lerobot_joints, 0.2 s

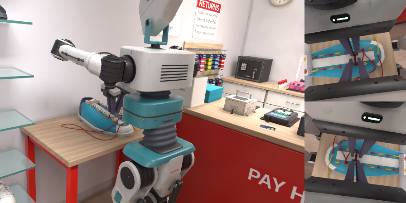R joints 102 36 -120 113 88 -45 -22, 431 -68 880, 11 33 -94, 98 10 15, 7. L joints 99 16 -113 106 81 -53 8, 427 -30 882, 17 -24 -95, -98 -10 -15, 20. Torso joints 381. Base. Camera -769 788 1357, 70 -67 -26, -67 -74 10
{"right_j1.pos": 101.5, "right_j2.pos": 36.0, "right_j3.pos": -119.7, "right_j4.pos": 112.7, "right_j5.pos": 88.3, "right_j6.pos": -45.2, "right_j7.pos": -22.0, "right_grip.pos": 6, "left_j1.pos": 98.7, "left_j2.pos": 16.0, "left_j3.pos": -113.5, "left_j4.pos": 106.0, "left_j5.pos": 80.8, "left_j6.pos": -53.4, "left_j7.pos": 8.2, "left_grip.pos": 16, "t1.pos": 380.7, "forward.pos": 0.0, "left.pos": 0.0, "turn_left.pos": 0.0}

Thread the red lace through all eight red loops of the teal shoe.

{"right_j1.pos": 101.7, "right_j2.pos": 36.1, "right_j3.pos": -119.5, "right_j4.pos": 112.8, "right_j5.pos": 88.7, "right_j6.pos": -45.4, "right_j7.pos": -22.2, "right_grip.pos": 0, "left_j1.pos": 98.7, "left_j2.pos": 15.6, "left_j3.pos": -113.6, "left_j4.pos": 106.1, "left_j5.pos": 79.9, "left_j6.pos": -53.4, "left_j7.pos": 8.9, "left_grip.pos": 16, "t1.pos": 380.9, "forward.pos": 0.0, "left.pos": 0.0, "turn_left.pos": 0.0}
